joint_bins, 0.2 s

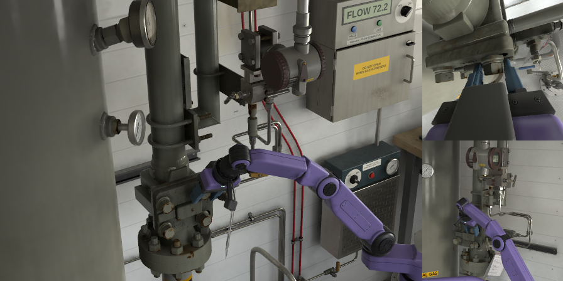R joints -4 -33 34 32 -36 96 75, 589 187 1310, 53 -33 -78, -70 -70 -18, 43. Camera 150 1709 2285, 23 -86 -46, -97 -25 -3

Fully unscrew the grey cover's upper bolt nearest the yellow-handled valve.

161 91 104 173 134 84 166 117
